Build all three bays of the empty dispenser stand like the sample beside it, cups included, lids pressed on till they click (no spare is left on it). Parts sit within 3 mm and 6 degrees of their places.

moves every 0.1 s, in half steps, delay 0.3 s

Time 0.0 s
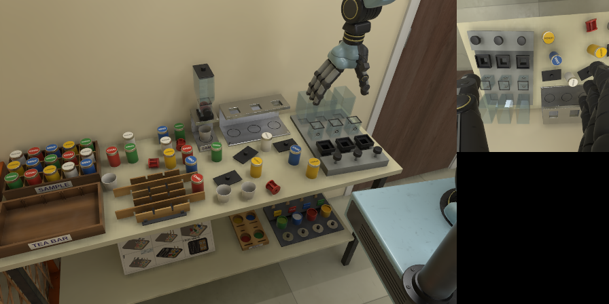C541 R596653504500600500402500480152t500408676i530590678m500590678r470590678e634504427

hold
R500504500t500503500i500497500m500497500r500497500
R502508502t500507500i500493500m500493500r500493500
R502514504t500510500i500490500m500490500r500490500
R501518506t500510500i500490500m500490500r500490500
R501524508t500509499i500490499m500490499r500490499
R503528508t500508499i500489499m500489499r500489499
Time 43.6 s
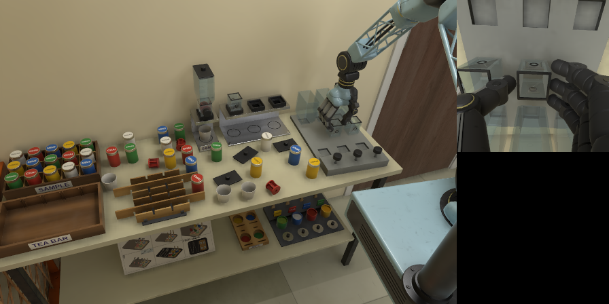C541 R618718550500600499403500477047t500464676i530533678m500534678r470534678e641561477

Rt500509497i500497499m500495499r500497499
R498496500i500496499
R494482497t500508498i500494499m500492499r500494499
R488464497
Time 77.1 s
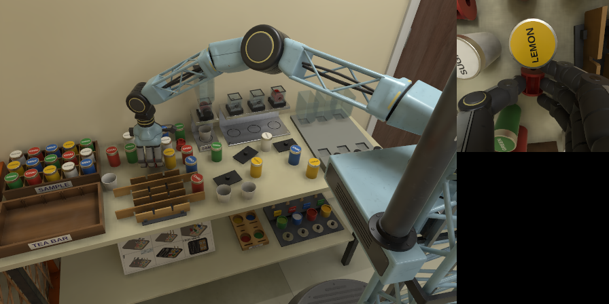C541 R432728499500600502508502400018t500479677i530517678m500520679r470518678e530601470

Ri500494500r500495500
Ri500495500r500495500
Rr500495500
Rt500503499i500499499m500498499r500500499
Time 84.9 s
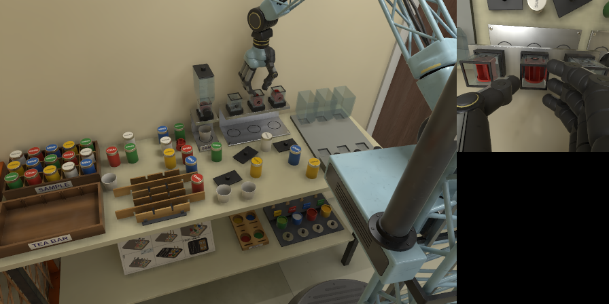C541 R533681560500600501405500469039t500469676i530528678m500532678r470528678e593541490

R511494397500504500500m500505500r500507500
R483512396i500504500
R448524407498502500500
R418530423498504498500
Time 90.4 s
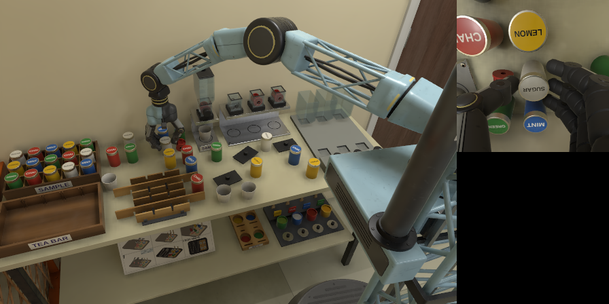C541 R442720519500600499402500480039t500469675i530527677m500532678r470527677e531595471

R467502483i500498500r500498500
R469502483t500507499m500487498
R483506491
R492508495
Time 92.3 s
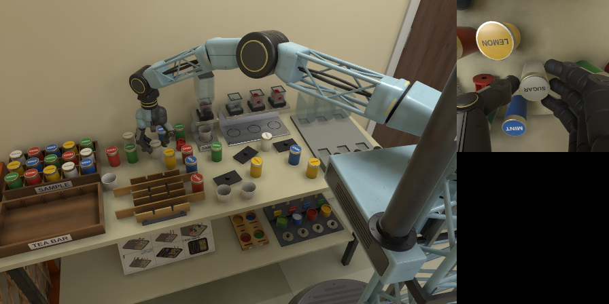C541 R434720514500600499402500480044t500468676i530525677m500535679r470526677e527602466

Rr500503500
R502496500
R502476500
R502452500m500499500
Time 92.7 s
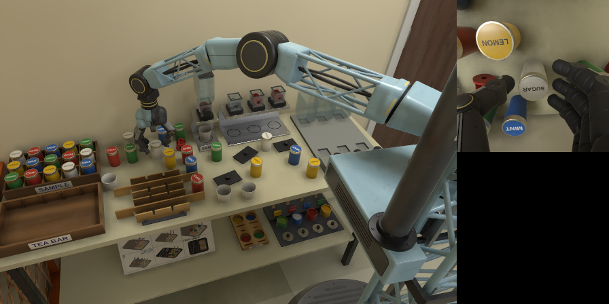C541 R434720514500600499402500480057t500460676i530537678m500540678r470537678e527602466

R500432500
R504426500502500500500t500502500i500498500m500498500r500499500
R524440500506500501500t500505500i500495500m500495500r500495500
R548454498510500501500t500509500i500492500m500492500r500492500
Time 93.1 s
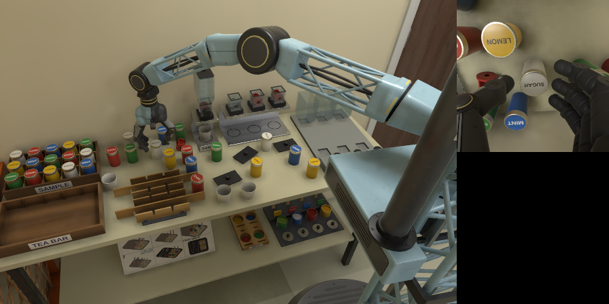C541 R434716514500600499402500480056t500459676i530539678m500539678r470538678e527597466

R568476500514498501500t500511500i500489500m500489500r500489500
R580498503520498502500t500502500i500499500m500499500r500499500
R586518509522498502500t500501500i500500501m500499500r500500501
R566540526526498502500t500502500i500498500m500498500r500499500
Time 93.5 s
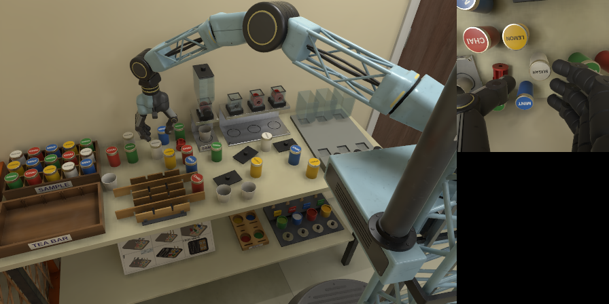C541 R439703514499600504402500480048t500463676i530535678m500535678r470534678e531580466

R542560546530496503500t500505500i500495500m500494500r500495500
R516562548526496500500t500502500i500499500m500499500r500499500
R499546540518498500500t500505498i500497499m500498499r500497499
R494522524510500501500t500502500i500498500m500498500r500498500
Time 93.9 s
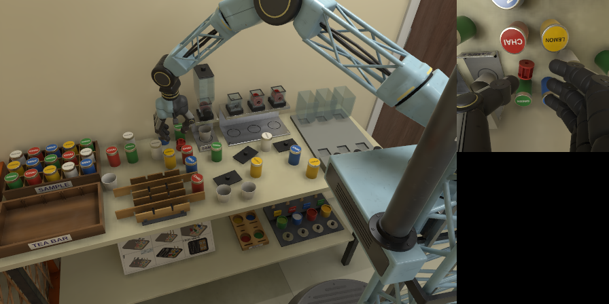C541 R455706517497598520402501479040t500468676i530531678m500531678r470531678e535564462

Rt500503499
Rt500505499i500497500m500496500r500497500
Rt500499500i500499500m500499500r500501500
R500502500t500499501r500499500
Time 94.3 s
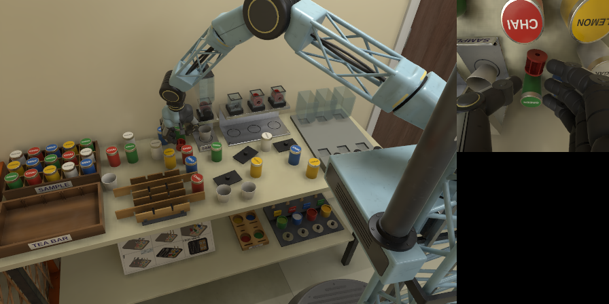C541 R456716526496595532403503478032t500472675i530527678m500527678r470527678e530570458

R500516500500502502500m500501500
R498530498499504506500
R498538498497504506500
R500536498
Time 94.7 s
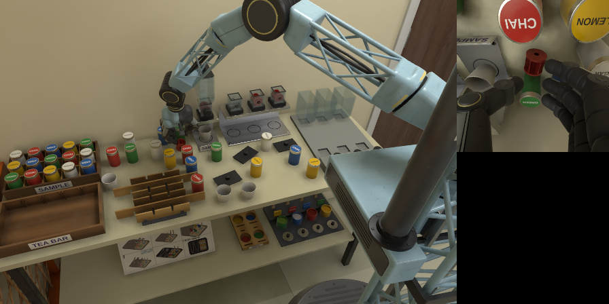C541 R456716525496594533403503478028t500473675i530525678m500525678r470526678e529570457

R500532500500500502500
R500530500t500502500i500499500m500499500r500499500
R500518500t500505500i500495500m500495500r500495500
Rt500505500
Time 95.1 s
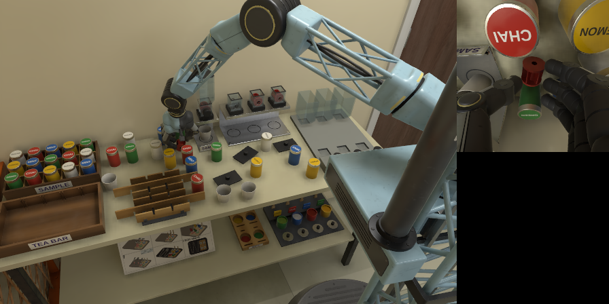C541 R456723525494595532402500480030t500472676i530525678m500525678r470525678e528575458

Rt500505500i500495500m500495500r500495500
Rt500505500i500495500m500495500r500495500
Rt500505500i500495500m500495500r500495500
Rt500501500i500495500m500499500r500495500
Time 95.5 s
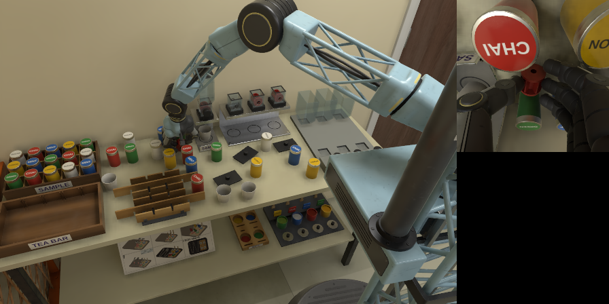C541 R455727525493595532402500480023t500476676i530522678m500522678r470522678e527578459

Rt500499500i500495500r500495500
Ri500495500r500495500
Ri500495500r500495500
Ri500495500r500501500
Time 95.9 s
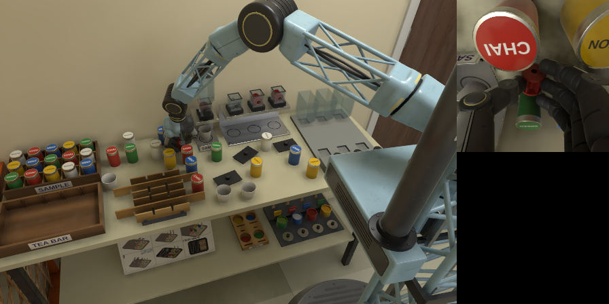C541 R456727525493595532402500480018t500479676i530516678m500520679r470516678e527578459

Ri500495500r500501500
Rt500503499i500500499m500498499r500498499
Rt500506498i500499499m500496499r500495499
Rt500509497i500499498m500495498r500494498
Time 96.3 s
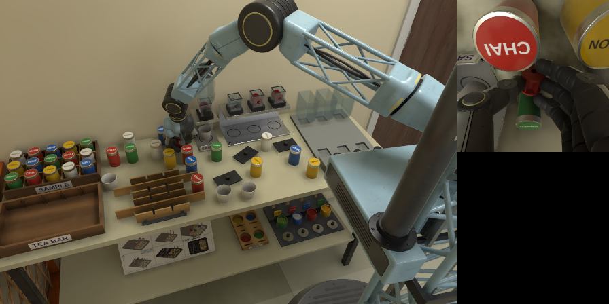C541 R456727525493595532402500480019t500477676i530511678m500520679r470513678e527578459

Rt500507498i500499500r500496499
R500498500i500499500
R500482500m500494498
R500462498
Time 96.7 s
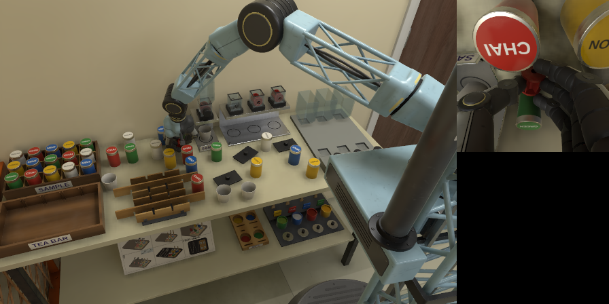C541 R456727525493595532402500480017t500479676i530509677m500520678r470512678e527578459

R502440496
R505428490
R511422469500498500500
R519420445500496500500t500506498m500492497
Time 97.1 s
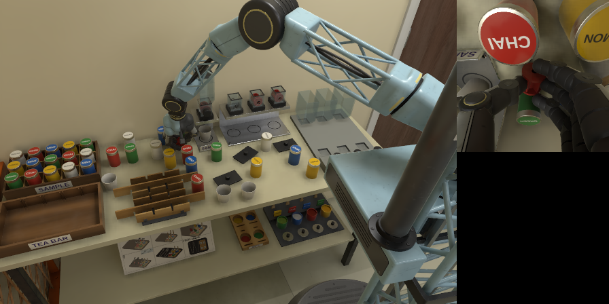C541 R455724525493595532402500480017t500480676i530508677m500520679r470510678e528575458

R528420426500494500500m500492498
R539422419500494498500i500499499r500498499
R562424437498494498500t500507497m500491497r500497499
R586426461498492498500i500498499
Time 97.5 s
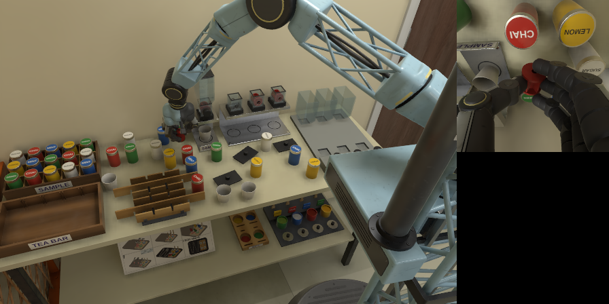C541 R458708519492594532402499478017t500480676i530508677m500520679r470510678e532559453

R605432497498492498500
R611440519500494498500
R609448537500494498500
R610454550498494498500
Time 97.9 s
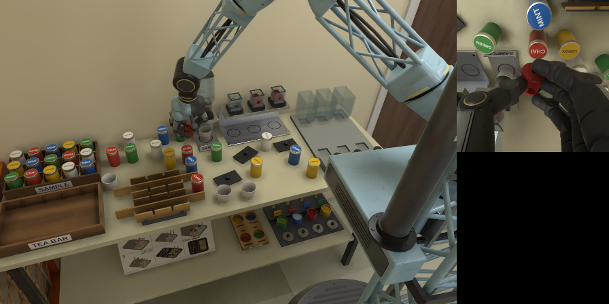C541 R470692506490594532404499473016t500481675i530507676m500520679r470509677e541538443

R607460563498494498500
R600464573498492498500
R583472587498492498500e566484546
R565480604500492500500e545500542
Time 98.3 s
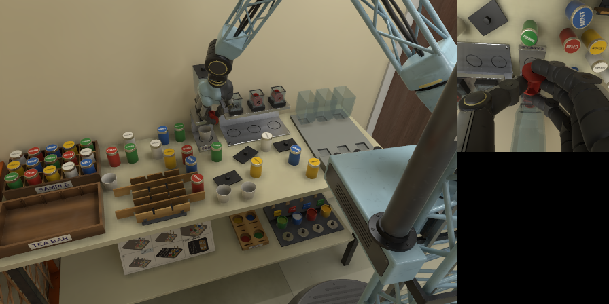C541 R493680512489594532405500468016t500481675i530506676m500520679r470509677e557524446

R537496612500492500500e529522557
R513506611500494498500e522538570
R496510590500496498500t500505499i500501501r500500501e513540561
R489510559502496500500t500506498m500490496r500499500e505532541
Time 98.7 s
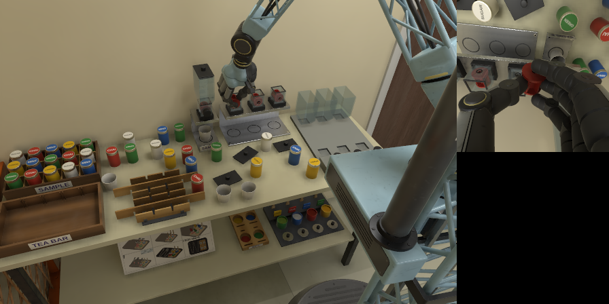C541 R510674530488594531407500463016t500481675i530506676m500520679r470509677e571520455

R490506527e498518518
Rt500505499r500499500e498504504
Rt500504499m500491497r500501500
hold
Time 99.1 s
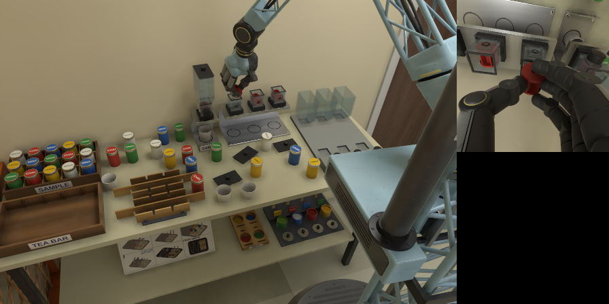C541 R511676549488595530409501459016t500481675i530507677m500520679r470509678e575527468

hold
Rm500492497
R500502502502500502500
R498506500506502503500
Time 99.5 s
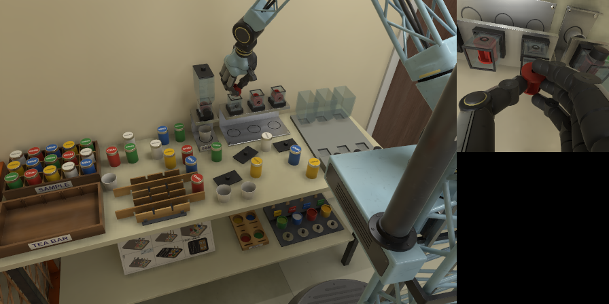C541 R511676550487594531409501459016t500480676i530507677m500520679r470510678e575528468

R500510498508504503500
R498510498508502503500
R500510500506502503500
R502510500
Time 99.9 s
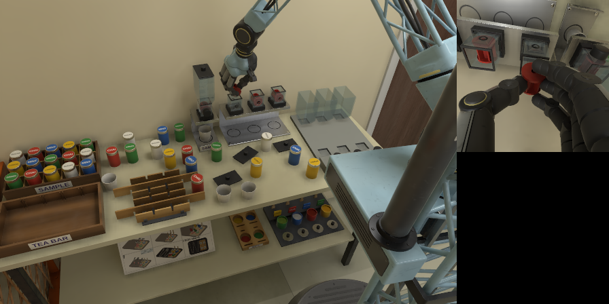C541 R511677551486594532409501459016t500480676i530507677m500520679r470510678e573528468

R500512498
R500500500
hold
hold
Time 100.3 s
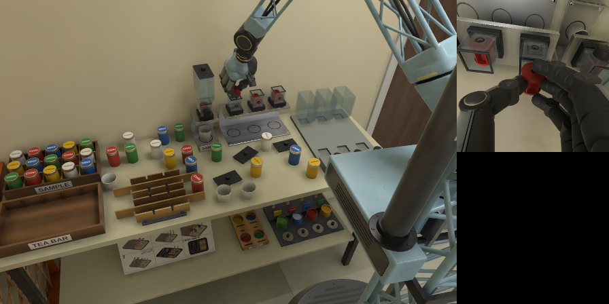C541 R510679550485592536408501461016t500480676i530507677m500520679r470510678e569528465

Rt500505499m500491497r500499500
hold
hold
R502498500
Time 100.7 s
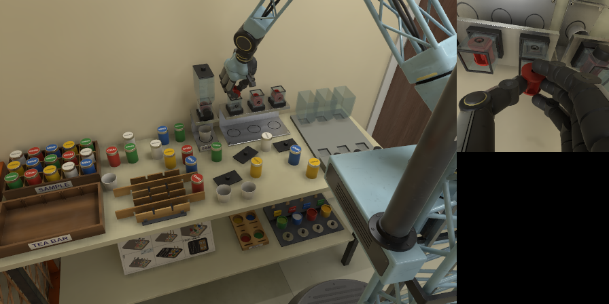C541 R510679550485592537408501461016t500480676i530507677m500520679r470510678e569528465

R502492500
R500486500
R500488500
hold
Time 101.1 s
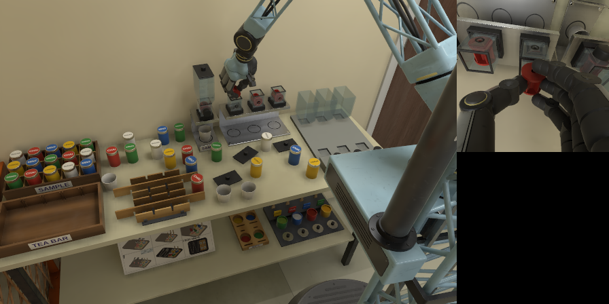C541 R510678550485592537408501461016t500480676i530507677m500520679r470510678e569528465

R500500500
hold
hold
hold
hold
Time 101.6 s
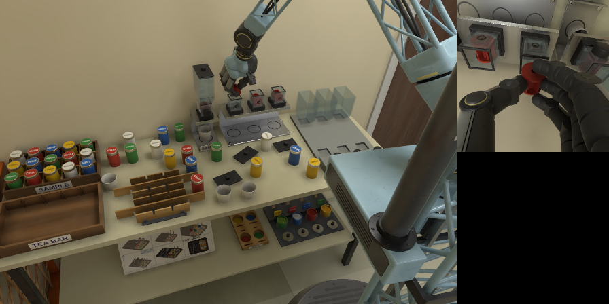C541 R510677550485592536408501461016t500480676i530507677m500520679r470510678e570527464

R500500498
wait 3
R500502500500498500500
R500506498498498500500
R502510498496498500500
R502510500
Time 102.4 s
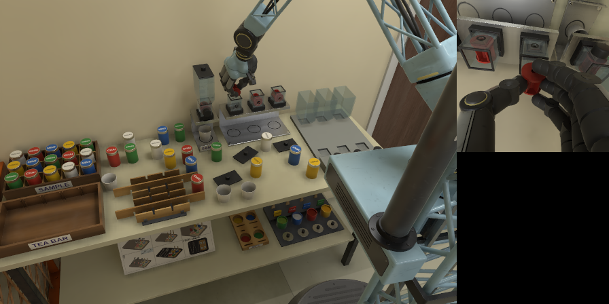C541 R510677550485592536408501461016t500480676i530507677m500520679r470510678e570527464

R502510500
R500510500500498500500
R500510500
R500506502
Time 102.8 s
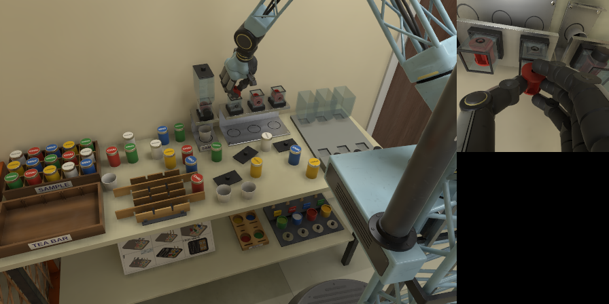C541 R510679550485593535409501460016t500480676i530507677m500520679r470510678e571528466

R500502500
hold
Rt500504498r500500501
Rt500503499m500493498
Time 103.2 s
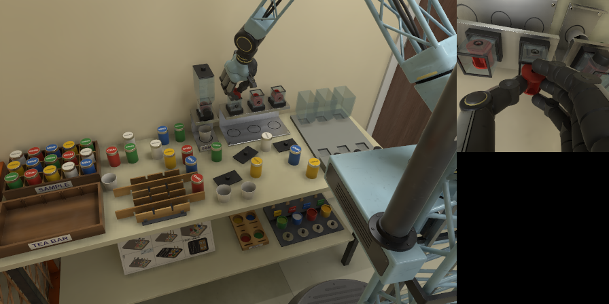C541 R510681550485593534409501459016t500480676i530507677m500520679r470510678e571529467

Rt500501500m500497499r500500499
Rt500499500m500501500r500500499
Ri500501500r500501499
Rt500499500i500502500m500501500
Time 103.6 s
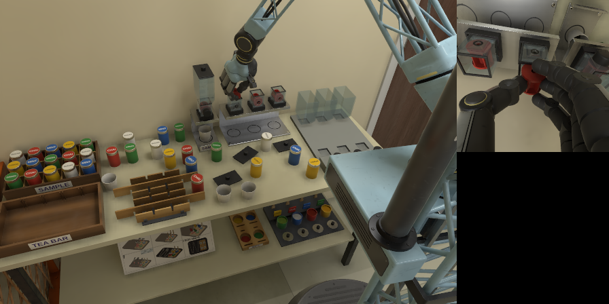C541 R510681550485593535409501459016t500480676i530507677m500520679r470510679e571529467

Rt500499500m500501500r500502500
Rt500497500i500504500m500503500r500503500
Rt500494500i500509501m500506500r500509501
Rt500491500i500516501m500508500r500514501
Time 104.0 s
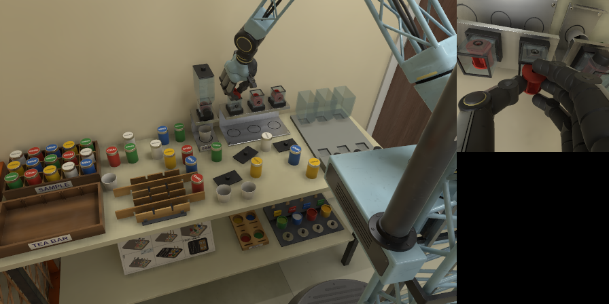C541 R510681550485593535409501459019t500479676i530508677m500522679r470511677e571529467

Rt500491500i500517501m500508500r500515501
Rm500505499r500510500
Rt500498499m500501499
Rm500499499
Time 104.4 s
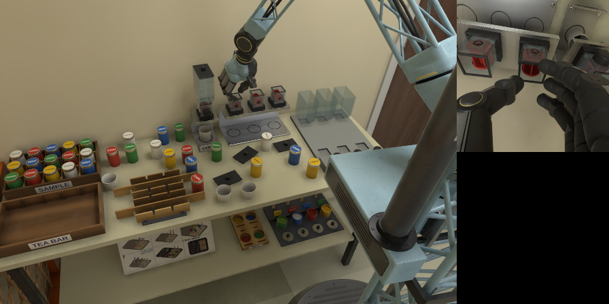C541 R510681550485593535409501459032t500473676i530519678m500528679r470521678e571529467

Rm500498500r500501500
R500498500m500498500
R504484498500502500500
R510468495498506500500
R532468483496516500500
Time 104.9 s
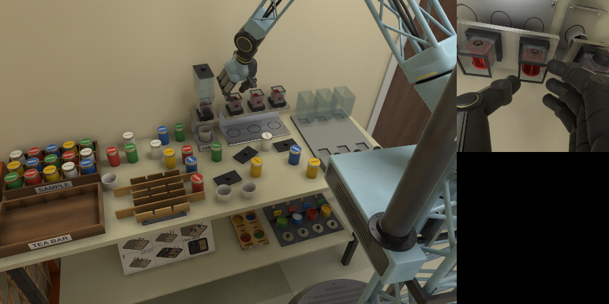C541 R510681550485593535409501459037t500469675i530528678m500530678r470528678e571529467

R557484469492528499500
R574500458492536499500
R582512455492540499500
R580518457492540497500
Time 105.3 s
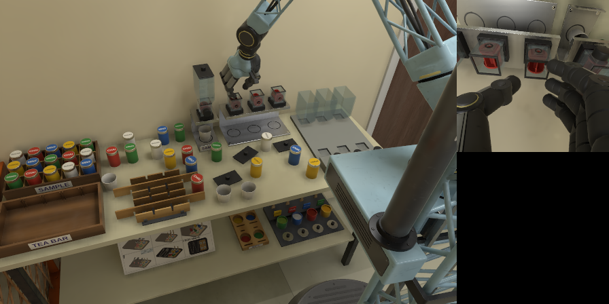C541 R515676548488593534406500466036t500469675i530528678m500529678r470528678e573526464

R576522460492538497500
R559518471494530497500
R542512479496522498500
R521506488
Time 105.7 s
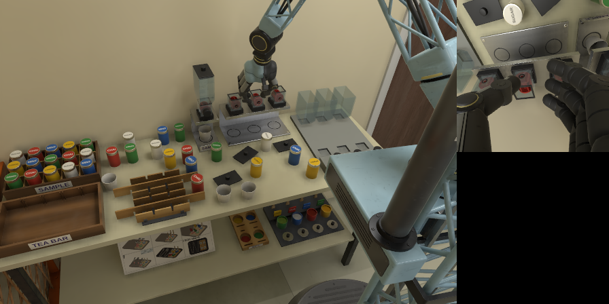C541 R532678538497595531400499494036t500469675i530528678m500529678r470528678e573521458

hold
R500500500
hold
R500500500
